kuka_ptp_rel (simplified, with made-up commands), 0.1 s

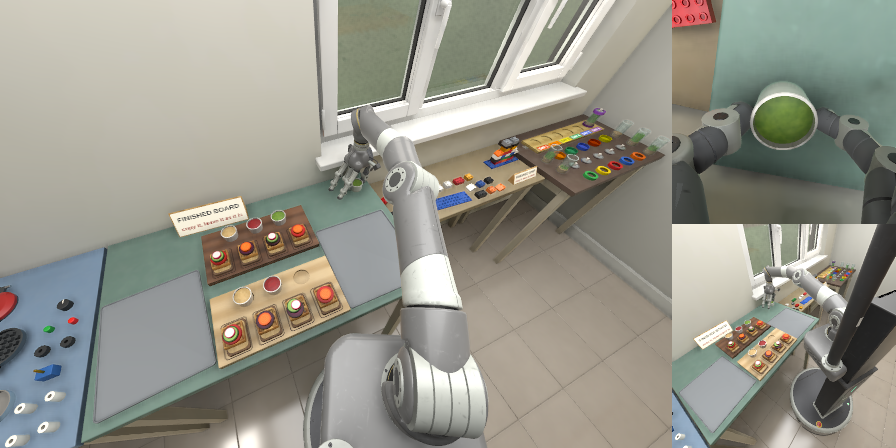R joints 3 76 37 33 -62 94 -142, 816 101 37, -3 4 -100, -64 76 5, 49, tips 0 -37 176, 30 114 166, 0 35 178, -30 112 166. Torso joints 766. Base. Camera 15 159 778, 61 2 -79, 4 -100 0

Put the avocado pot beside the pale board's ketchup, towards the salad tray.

PTP_REL {A1 -0.03, A2 -0.04, A3 -0.02, A4 -0.05, A5 0.00, A6 0.09, A7 -0.06}
GRIP(34.2)
SET_index({index_x 0.0, index_y -1.2, index_z 0.9})
SET_ring({ring_x 0.0, ring_y -2.3, ring_z 1.7})
